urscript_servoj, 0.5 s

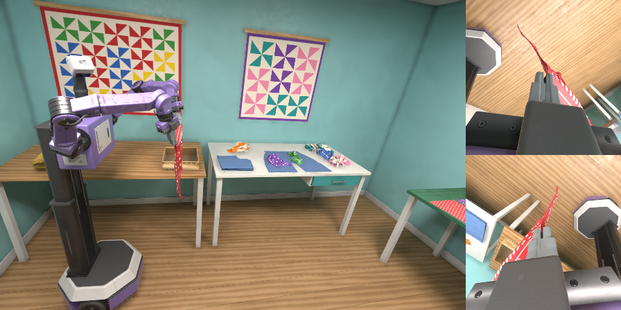R joints 157 41 35 88 -12 -92 96, 539 -260 492, 21 22 -95, -68 -67 -30, 2. L joints 137 27 67 84 100 94 -113, 539 72 493, 21 -22 -95, 67 -67 30, 2. Torso joints 832. Base. Camera 645 -1294 881, 16 90 -39, 99 -14 9
servoj([2.7476, 0.7079, 0.6055, 1.5283, -0.2008, -1.5985, 1.6687]) # right
rq_move(250) # right
servoj([2.3859, 0.4791, 1.1679, 1.4608, 1.7490, 1.6417, -1.9748]) # left
rq_move(250) # left
set_torso([0.832])
set_base([0.000, 0.000, 0.0000])

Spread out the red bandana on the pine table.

servoj([2.7563, 0.7121, 0.6035, 1.5369, -0.2021, -1.5985, 1.6734]) # right
rq_move(255) # right
servoj([2.3907, 0.4833, 1.1694, 1.4698, 1.7484, 1.6415, -1.9710]) # left
rq_move(255) # left
set_base([0.133, 0.000, -0.0032])
